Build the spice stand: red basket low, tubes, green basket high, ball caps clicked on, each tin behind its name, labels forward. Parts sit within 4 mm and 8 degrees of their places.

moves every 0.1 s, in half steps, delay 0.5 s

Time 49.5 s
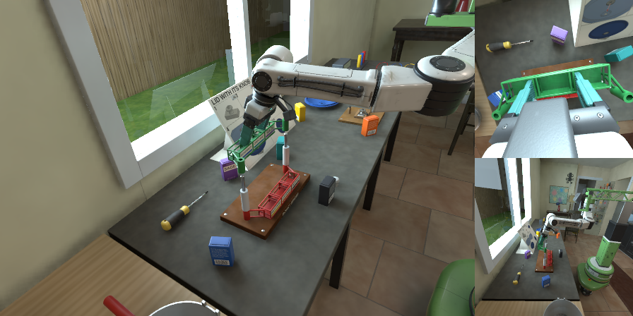C533 R497602432471593520557500582078e587554382

hold
R502500499
hold
hold
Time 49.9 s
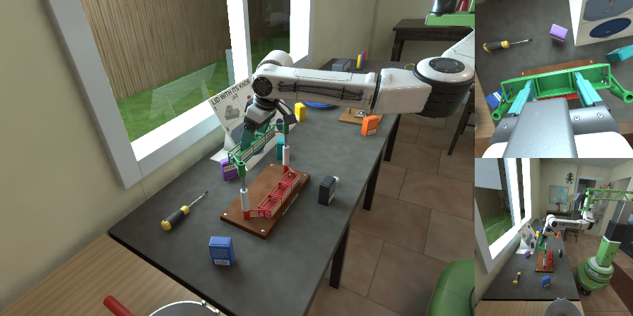C533 R497606432471593520557500582078e587555382

R500508500
R500518500
R500532500
R500538500
R501538502
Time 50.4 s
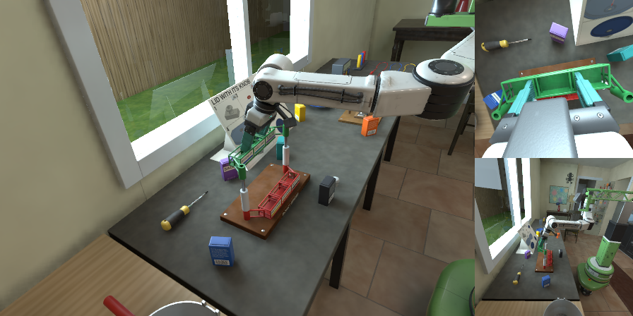C533 R497606432471593520557500582078e587555382

R501530502
R502520499
R502510499
hold
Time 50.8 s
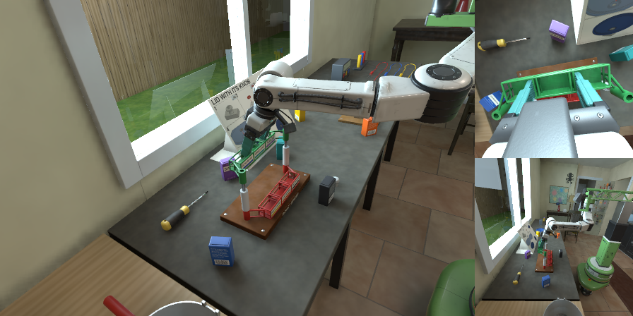C533 R497613432471593520557500582078e587559383

R500502500
hold
hold
R500498500500500500500
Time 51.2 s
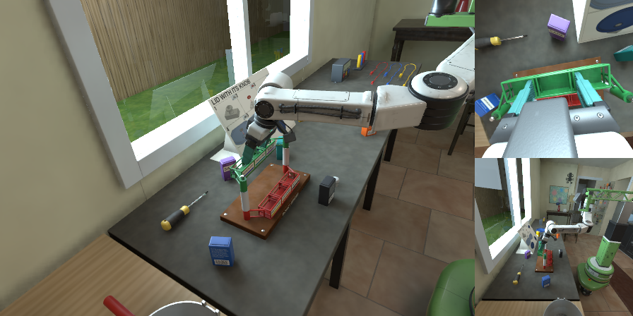C533 R497618432471593520557500582078e588562383

hold
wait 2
R500500500500500500514
hold
hold
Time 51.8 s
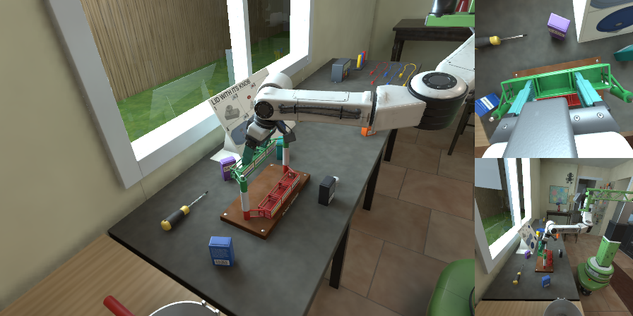C533 R497618432471594520557500582078e588562384

hold
hold
hold
hold
hold
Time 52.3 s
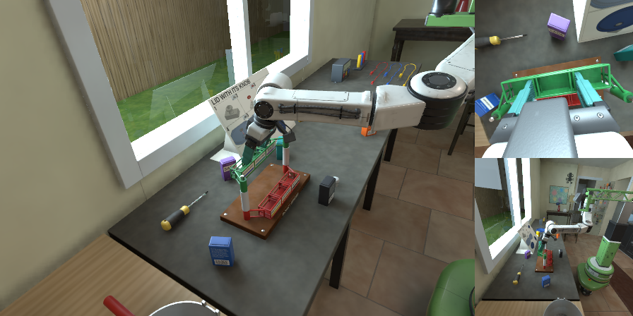C533 R497618432472594520557500582085e587562384

R500488500
R502474499501500502500
R502462499
R505458501
R521464504499496498500
R539474502499494498480
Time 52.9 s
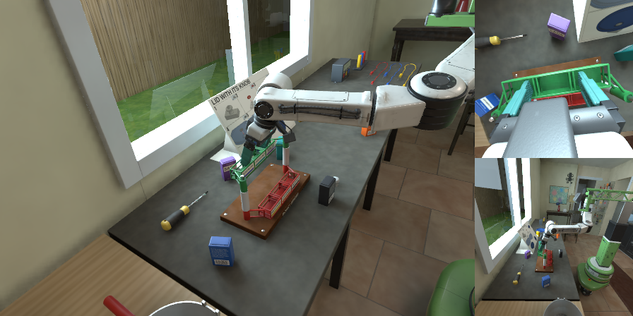C533 R497617432471594520557500582092e587562384

R565484503499490498500e535488458
R588494503500486496460
R604504505500484496460
R609516506500482496460
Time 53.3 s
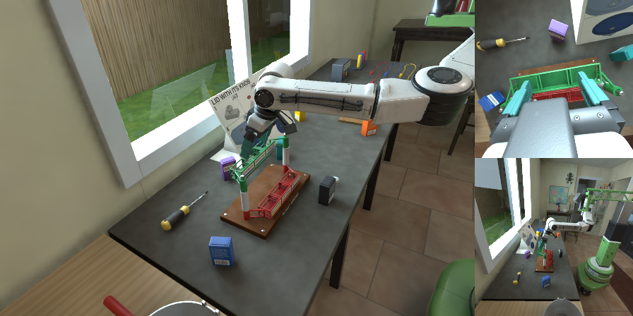C533 R499609432471594520556500583092e588558381

R610530508498482497500
R607542507498484497500e554520465
R606550506500484496500e552524471
R605556504500484496500e553530475
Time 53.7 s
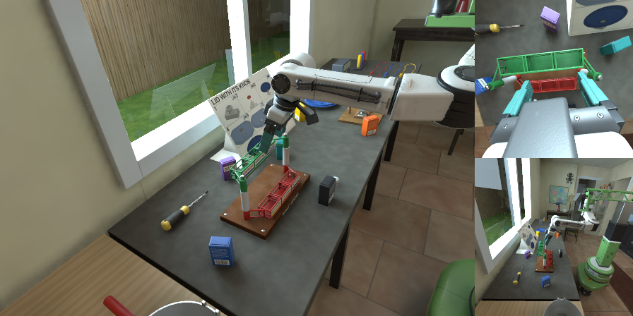C533 R516608433471594516548500588082e597557372

R602558506500484496500
R597556506499484498500
R587560505499486498500
R570562504499488498500
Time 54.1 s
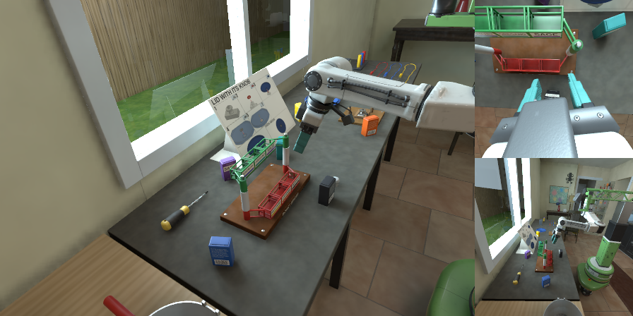C533 R539616434470595512536500593051e609562364

R546560503
R524556502499496498500
R510542501
R504528500
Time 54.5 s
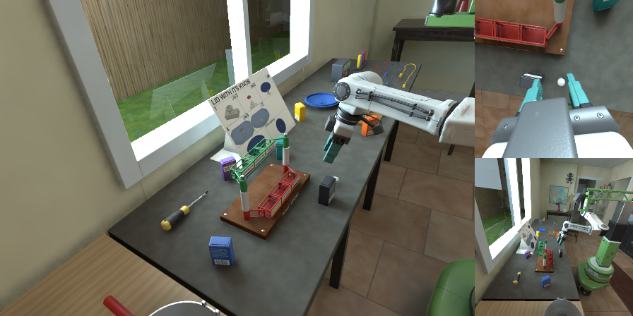C533 R559628435470595508525500597051e620570360

hold
R500504500
Re495492499
hold
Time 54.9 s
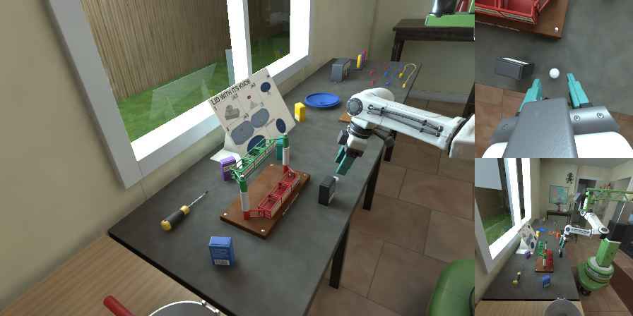C533 R566640435471596506521500598051e625578361

hold
R496512500
R491528501
R488542503
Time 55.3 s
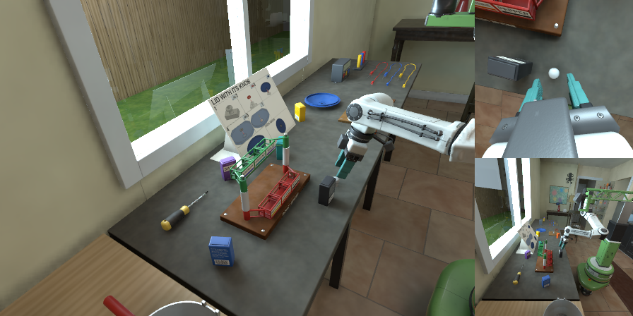C533 R566642435471596506521500598051e625578361

R486548504500500500460
R488540503500500500460
R492524502500500500460
R497510499
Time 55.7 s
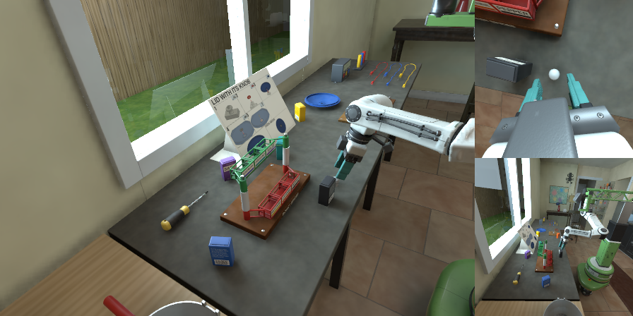C533 R565644435471596506521500598051e625579361

R500504500500500500460
hold
hold
hold
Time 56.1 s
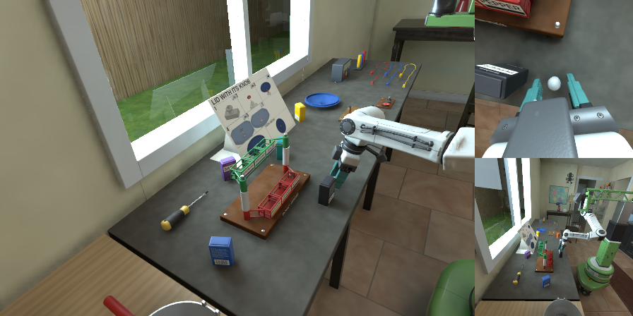C533 R562653436471596506521500598041e624583364

hold
hold
R498490501
R495478503500502500500
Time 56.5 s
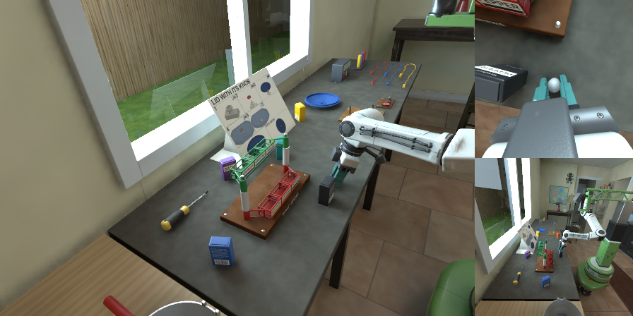C533 R562653436471596506521500598024e624583364

R485458507
R472440512500502500500
R457422517500504500500
R447414520500506500500e439452511
R440410525500506500500e435448516
R438408526500506500500e437448519
